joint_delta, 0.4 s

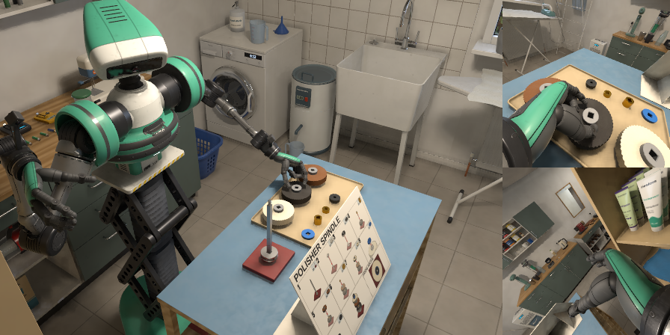R joints 12 44 62 133 63 -97 82, 342 -461 518, 81 49 -32, 51 -86 -3, 96, tips 15 -12 123, 21 106 124, 4 106 125, -13 107 122, -28 104 102. L joints -32 54 5 118 7 -31 109, 435 340 67, 53 -50 -69, -68 -73 0, 30, tips 15 -14 124, 15 -76 125, 6 -43 74, -10 -40 66, -22 -39 59. Torso joints 387. Base. Camera 1018 -836 1076, -45 68 -58, 84 55 -2

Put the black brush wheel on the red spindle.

L522485477483488505495501t500500500i500497500m500500501r501500500l500500500 B500500500
